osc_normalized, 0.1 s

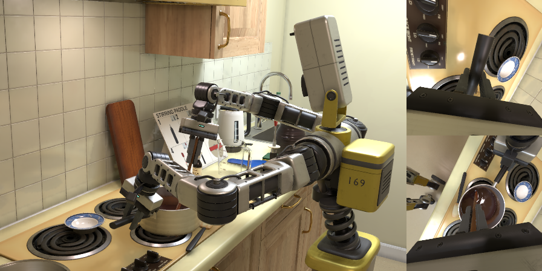R 402 191 239, 2 30 -95, 69 68 23, 9. L 465 402 93, 41 4 -91, 91 2 41, 23. Base. Camera -375 1341 673, 52 -81 -25, -83 -55 4

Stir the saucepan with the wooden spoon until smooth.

[0.068, 0.025, -0.006, 0.009, -0.026, -0.005, 1.00, 0.000, 0.000, 0.000, 0.000, 0.000, 0.000, 0.69, 0.000, 0.000, 0.000]
